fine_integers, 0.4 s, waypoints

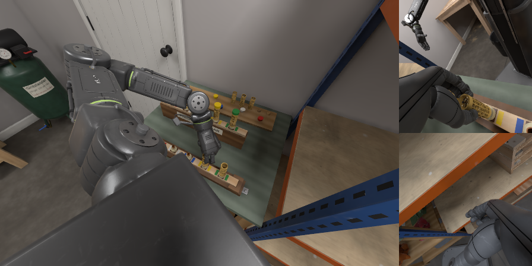R 263 -330 105, -14 87 -48, 76 -21 -62, 81, tips 13 -10 103, 18 89 104, 3 90 105, -11 90 102, -24 88 86. L 269 257 107, 0 0 -100, 22 98 0, 18, tips 12 -23 104, 20 -54 105, 5 -54 105, -8 -36 48, -18 -35 43. Base. Head 53 53. Camera 95 60 594, 36 49 -80, 80 -60 0
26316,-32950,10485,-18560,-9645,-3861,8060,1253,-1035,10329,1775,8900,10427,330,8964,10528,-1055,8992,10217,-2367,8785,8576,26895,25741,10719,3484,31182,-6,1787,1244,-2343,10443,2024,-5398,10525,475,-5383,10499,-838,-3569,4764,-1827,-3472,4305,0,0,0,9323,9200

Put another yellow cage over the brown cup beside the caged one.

26282,-32957,10491,-18554,-9642,-3863,8060,1252,-1034,10329,1776,8898,10428,330,8961,10529,-1056,8989,10218,-2368,8783,8577,26925,25778,10459,3427,31209,-11,1949,1233,-2206,10459,2045,-5546,10551,474,-5498,10509,-854,-3504,4756,-1774,-3424,4335,-37,74,3,9277,9185
